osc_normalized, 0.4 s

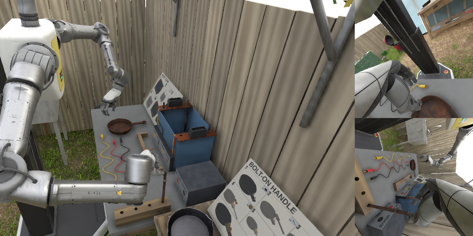R 448 -482 263, 69 12 -71, -18 98 -1, 12, tips 15 31 134, 16 70 136, 7 47 80, -11 43 71. L 346 198 154, 0 0 -100, 82 57 0, 45, tips 14 -20 134, 25 -81 135, 6 -82 135, -11 -82 131. Base. Camera 216 -1111 918, 36 77 -52, 93 -37 9

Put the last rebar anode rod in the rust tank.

[0.115, 0.029, -0.149, 0.000, 0.000, 0.000, 0.77, 0.000, 0.000, 0.000, 0.000, 0.000, 0.000, 0.000, 0.000, 0.000, 0.000, 0.000, 0.000, 0.000, 0.000, 0.000, 0.000, 0.000, 0.000, 0.13, 0.000, 0.000, 0.000, 0.000, 0.000, 0.000, 0.000, 0.000, 0.000, 0.000, 0.000, 0.000, 0.000, 0.000, 0.000]
